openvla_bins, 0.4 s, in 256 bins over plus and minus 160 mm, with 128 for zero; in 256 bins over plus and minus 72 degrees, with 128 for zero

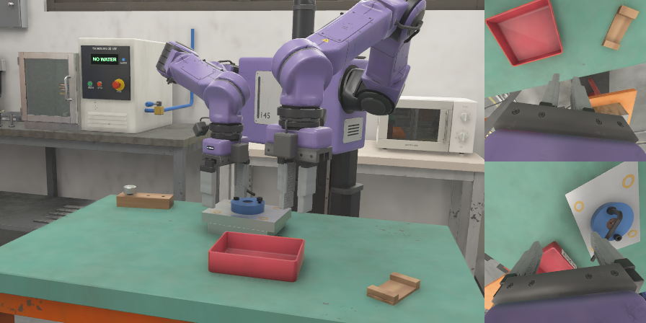R -35 72 1036, -2 98 19, 61 -14 78, 94. L 85 65 797, -3 98 18, 78 13 -62, 24. Base. Camera 360, 2 -98 -18

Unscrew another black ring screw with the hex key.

106 113 208 128 137 130 255 128 128 128 128 128 128 66 128 128 128
